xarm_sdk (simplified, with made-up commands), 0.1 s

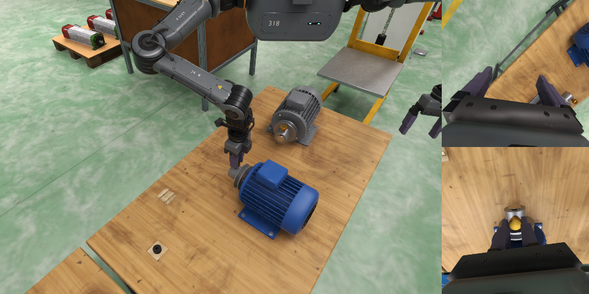R 376 -189 151, 0 0 -100, -84 54 0, 26. L 351 405 283, 13 -13 -98, -3 -99 13, 94. Base. Camera 1057 -233 924, -70 -1 -72, -2 100 0
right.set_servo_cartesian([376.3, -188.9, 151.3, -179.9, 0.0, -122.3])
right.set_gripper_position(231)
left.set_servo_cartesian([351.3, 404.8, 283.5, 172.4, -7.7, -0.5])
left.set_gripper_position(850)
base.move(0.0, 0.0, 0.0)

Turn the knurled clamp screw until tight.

right.set_servo_cartesian([376.4, -188.9, 151.3, -179.9, 0.0, -122.8])
right.set_gripper_position(430)
left.set_servo_cartesian([351.1, 404.7, 283.3, 172.4, -7.7, -0.5])
base.move(-0.1, -0.1, 0.0)
